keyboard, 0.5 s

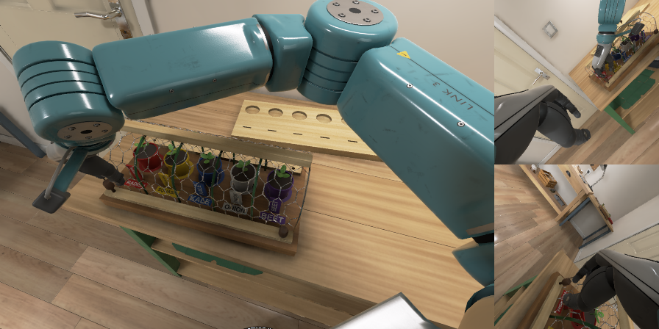R -249 302 224, 6 98 16, -94 0 35, 15, tips 15 26 124, 15 67 125, 7 43 74. L -468 161 91, 0 100 0, -34 0 -94, 15, tips 15 -25 124, 15 -68 125, 6 -43 74. Base. Head -20 50. Camera 399, 0 77 64, 100 0 0

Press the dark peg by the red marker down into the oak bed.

R> f15 s1 x1
